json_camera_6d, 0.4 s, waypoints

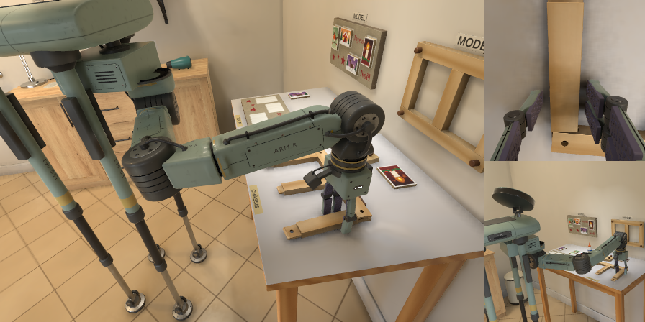R 217 123 576, 11 81 58, -23 -55 81, 50. Base. Camera 478, -10 -81 -58
{"arm": {"position": [0.217, 0.123, 0.576], "rotation": [-0.968, 0.217, -0.123, -0.225, -0.547, 0.806], "gripper": 0.050}, "base": [0.000, 0.000, 0.000]}

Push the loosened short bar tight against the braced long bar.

{"arm": {"position": [0.217, 0.125, 0.577], "rotation": [-0.968, 0.218, -0.123, -0.225, -0.548, 0.806], "gripper": 0.010}, "base": [0.000, 0.000, 0.000]}
